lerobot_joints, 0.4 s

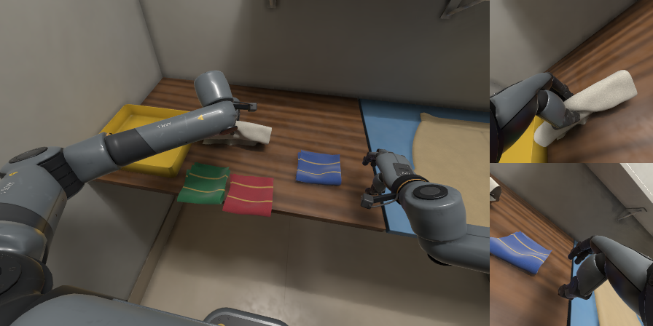R joints 77 94 -117 134 -14 -50 119, 524 -240 80, 38 0 -93, 93 0 38, 60, tips 17 9 124, 27 85 125, 6 85 125, -13 40 67. L joints 46 51 -51 105 35 -74 65, 644 158 78, 0 -3 -100, -100 -9 0, 11, tips 17 -30 124, 24 -58 125, 6 -57 125, -14 -42 57. Torso joints 597. Base. Head 11 50. Camera 125 15 547, 62 13 -77, 20 -98 0
{"right_j1.pos": 76.9, "right_j2.pos": 93.6, "right_j3.pos": -117.0, "right_j4.pos": 134.0, "right_j5.pos": -13.8, "right_j6.pos": -49.6, "right_j7.pos": 118.7, "right_grip.pos": 62, "right_thumb_x.pos": 16.6, "right_thumb_y.pos": 9.0, "right_thumb_z.pos": 123.8, "right_index_x.pos": 27.1, "right_index_y.pos": 85.1, "right_index_z.pos": 124.6, "right_middle_x.pos": 5.6, "right_middle_y.pos": 85.2, "right_middle_z.pos": 124.5, "right_ring_x.pos": -13.1, "right_ring_y.pos": 40.4, "right_ring_z.pos": 66.5, "left_j1.pos": 45.9, "left_j2.pos": 50.9, "left_j3.pos": -51.2, "left_j4.pos": 105.0, "left_j5.pos": 34.9, "left_j6.pos": -74.4, "left_j7.pos": 64.7, "left_grip.pos": 11, "left_thumb_x.pos": 16.7, "left_thumb_y.pos": -30.5, "left_thumb_z.pos": 123.7, "left_index_x.pos": 24.5, "left_index_y.pos": -58.1, "left_index_z.pos": 124.7, "left_middle_x.pos": 5.6, "left_middle_y.pos": -57.5, "left_middle_z.pos": 125.3, "left_ring_x.pos": -13.5, "left_ring_y.pos": -42.4, "left_ring_z.pos": 56.8, "t1.pos": 596.8, "forward.pos": 0.0, "left.pos": 0.0, "turn_left.pos": 0.0, "pan.pos": 11.4, "tilt.pos": 50.4}

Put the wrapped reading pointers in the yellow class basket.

{"right_j1.pos": 76.8, "right_j2.pos": 93.5, "right_j3.pos": -117.1, "right_j4.pos": 133.9, "right_j5.pos": -14.0, "right_j6.pos": -49.7, "right_j7.pos": 118.9, "right_grip.pos": 62, "right_thumb_x.pos": 16.8, "right_thumb_y.pos": 9.1, "right_thumb_z.pos": 123.8, "right_index_x.pos": 26.6, "right_index_y.pos": 85.3, "right_index_z.pos": 124.6, "right_middle_x.pos": 5.6, "right_middle_y.pos": 84.9, "right_middle_z.pos": 124.5, "right_ring_x.pos": -13.3, "right_ring_y.pos": 40.2, "right_ring_z.pos": 66.0, "left_j1.pos": 47.9, "left_j2.pos": 52.4, "left_j3.pos": -50.2, "left_j4.pos": 106.4, "left_j5.pos": 38.3, "left_j6.pos": -76.1, "left_j7.pos": 63.8, "left_grip.pos": 1, "left_thumb_x.pos": 17.8, "left_thumb_y.pos": -42.7, "left_thumb_z.pos": 120.8, "left_index_x.pos": 24.5, "left_index_y.pos": -51.7, "left_index_z.pos": 122.6, "left_middle_x.pos": 5.6, "left_middle_y.pos": -51.3, "left_middle_z.pos": 122.5, "left_ring_x.pos": -13.3, "left_ring_y.pos": -41.7, "left_ring_z.pos": 56.8, "t1.pos": 597.5, "forward.pos": 0.0, "left.pos": 0.0, "turn_left.pos": 0.0, "pan.pos": 11.4, "tilt.pos": 50.5}
